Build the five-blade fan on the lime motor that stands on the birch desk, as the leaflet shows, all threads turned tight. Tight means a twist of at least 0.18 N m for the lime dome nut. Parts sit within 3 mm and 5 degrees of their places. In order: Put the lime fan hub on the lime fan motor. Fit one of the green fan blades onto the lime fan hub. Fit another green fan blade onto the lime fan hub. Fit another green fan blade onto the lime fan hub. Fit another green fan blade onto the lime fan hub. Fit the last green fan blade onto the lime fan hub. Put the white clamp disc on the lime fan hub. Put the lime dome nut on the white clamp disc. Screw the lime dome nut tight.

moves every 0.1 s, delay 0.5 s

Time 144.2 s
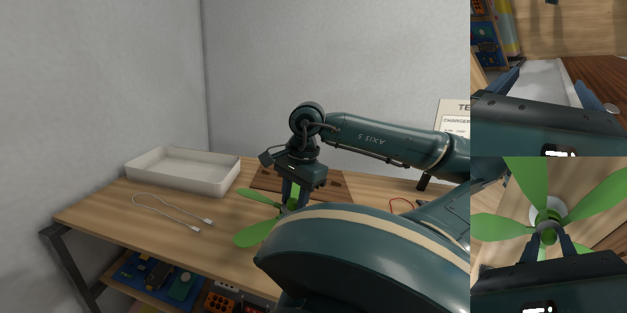C524 R530574343499600501439498579037e596533306 L374537253500600499444499417110e400495184 E445524

hold
hold
R500500500500500500463
hold
hold
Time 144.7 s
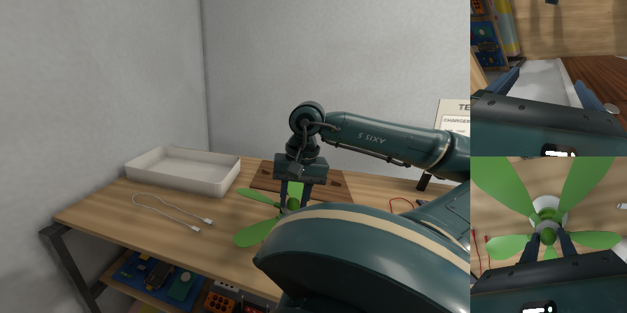C524 R530573343499600501402499520037e596533306 L374536253500600499444499417110e400495184 E445524

hold
hold
hold
hold
hold
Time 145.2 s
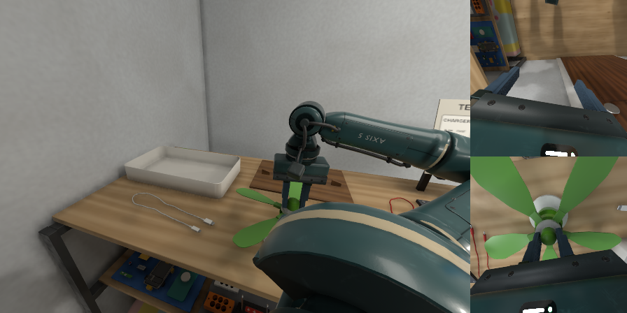C524 R531573343499600501402499519029e596533306 L374536253500600499444499417110e400495184 E445524

R500500500500506500500
R500500500500516500500
R500501500500529500500
R500501500500541500500
R500501500500548500500
R500502500500551500500e500488495
R500502500500551501500
R500503500501551501500
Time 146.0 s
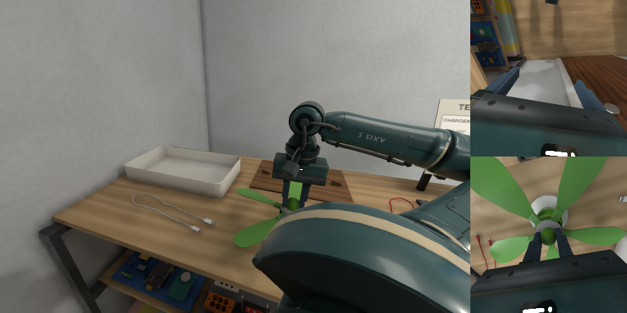C524 R531573343499600501406499535028e596532305 L374536253500600499444499417110e400495184 E445524

R500503500501551500500
R500503500500551500500
R500504499500551500500e498487494
R500504499501551500500e497488494
R500504499500550500500e498491496
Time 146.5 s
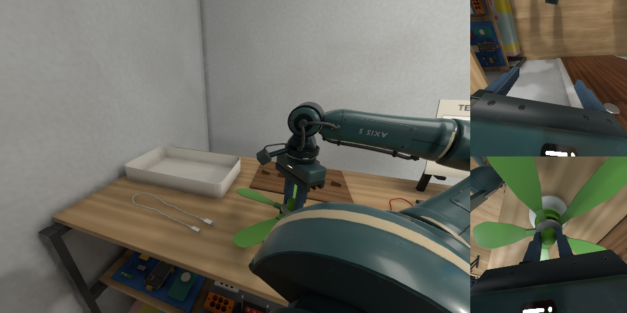C524 R531574343499600501470499595028e595525303 L374537253500600500444499417110e400495184 E445524

R500504499500551501500e500497497
R500504499500551501500e501501499
R500504499500551500500e501503501
R500504499500551500500e499498500
R500504499500550501500e501501499
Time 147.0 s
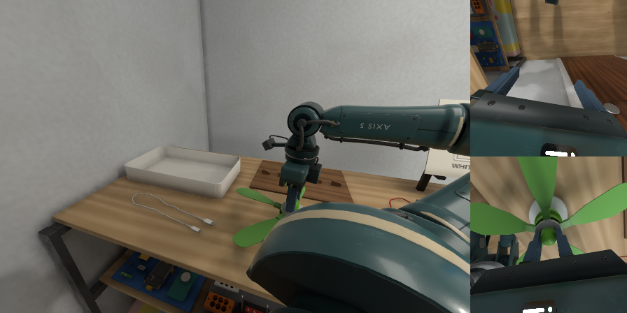C524 R531574343499600501561500579028e593517300 L374537253500600499444499417110e400495184 E445524

R500504499500551501500e500499499
R500504499500551501500e501504501
R499504499500551501500e500501500
R499504499500550501500e501503501
R499504499500547501500e500499499
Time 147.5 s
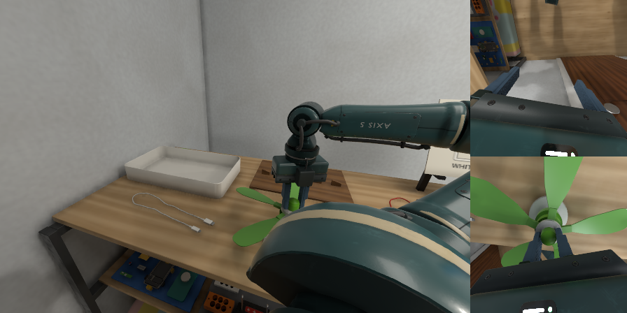C524 R531574343500600501600500505028e593516300 L374537253500600499444499417110e400495184 E445524

R499504499500541501500e498494497
R499504499500535501500e497491496
R499504499500527501500e498492496
R499504499500520501500e498494497
R499504499500515500500
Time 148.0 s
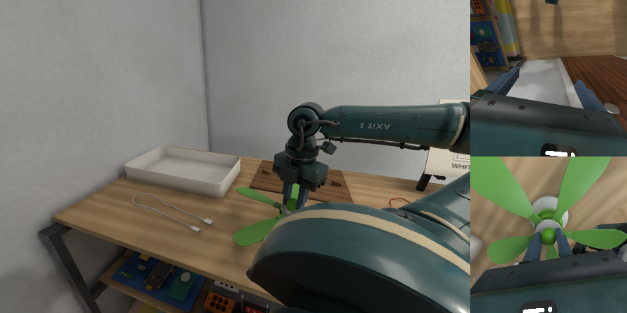C524 R531574343500600501562501421028e593516300 L374537253500600500444499417110e400495184 E445524

R499504499500510500500
R500504499499505501500
hold
hold
R500502499500500500540
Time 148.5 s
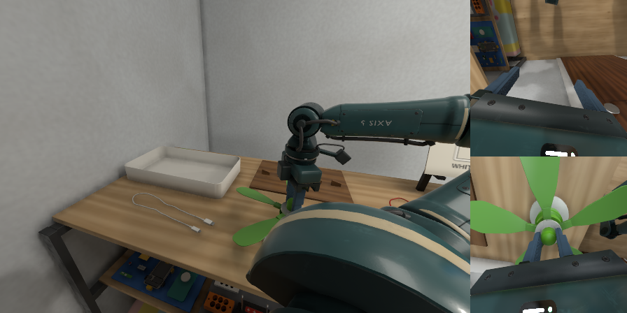C524 R531574343499600502506502400029e592512298 L374537253500600500444499417110e400495184 E445524

R500499499500500500540
R500494499499500500540e501503502
R500487499500500500540e503508503
R499475499501500500540e503509503
R499466495500498500540e502504500
R498467484500493500537e502501494
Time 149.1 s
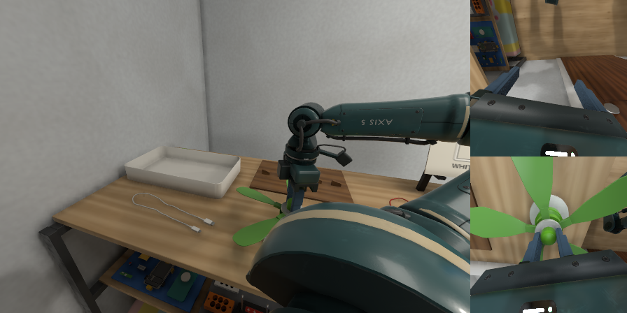C524 R531574343499600501500501400029e591511297 L374537253500600499444499417110e400495184 E445524

R497474473499488499500e503500490
R497480467499486499500e504503489
R497485469499486499500
R498491477499490500500
R499495485499494500500
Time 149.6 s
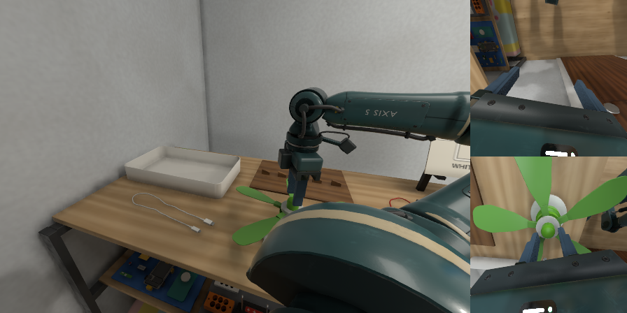C524 R530567342499600501500501400038e593514298 L374537253500600499444499417110e400495184 E445524

R499498492499497500500
hold
hold
hold
hold
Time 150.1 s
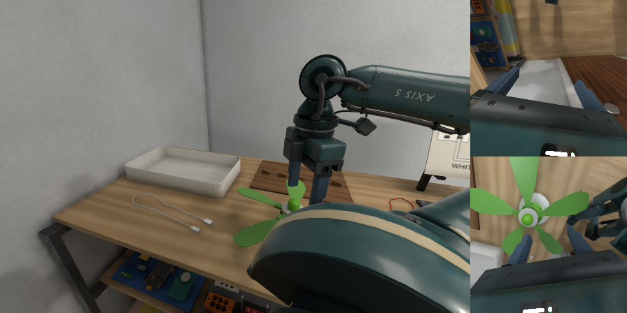C524 R529554327500600501523501403070e594515293 L374537253500600499444499417110e400495184 E445524

hold
hold
hold
hold
hold
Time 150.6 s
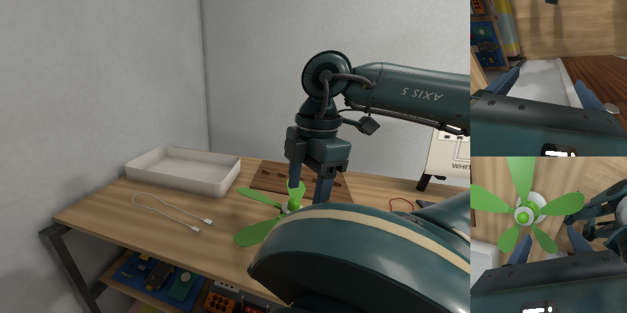C524 R529554325500600500525500403070e595516292 L374537253500600499444499417110e400495184 E445524

hold
hold
hold
hold
hold
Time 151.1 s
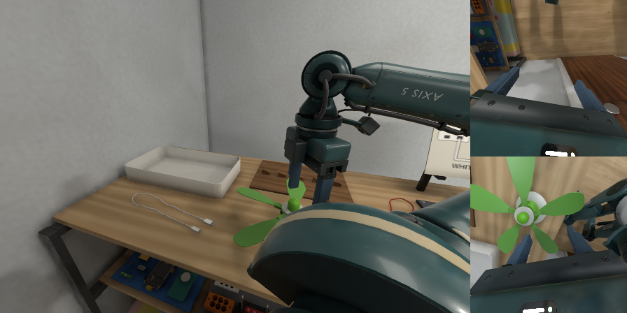C524 R529554325500600500525500403070e595516292 L374537253500600499444499417110e400495184 E445524

done
